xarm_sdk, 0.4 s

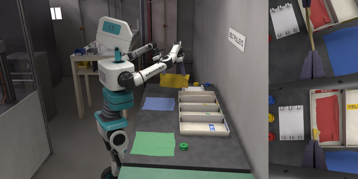R 627 -45 204, 23 -3 -97, -67 -73 -14, 2. L 502 73 205, 28 -25 -93, -68 -73 0, 2. Base. Camera -537 -1699 844, 36 86 -36, 91 -41 -5
right.set_servo_cartesian([627.4, -44.7, 203.7, -171.9, -11.0, -44.3])
right.set_gripper_position(14)
left.set_servo_cartesian([501.7, 72.8, 205.0, -179.9, -22.1, -42.9])
left.set_gripper_position(13)
base.move(0.0, 0.0, 0.0)

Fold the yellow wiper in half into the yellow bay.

right.set_servo_cartesian([627.5, -45.2, 203.4, -172.0, -11.0, -44.3])
right.set_gripper_position(0)
left.set_servo_cartesian([501.7, 72.8, 205.0, -179.8, -22.1, -42.9])
left.set_gripper_position(0)
base.move(2.5, -0.1, -10.4)
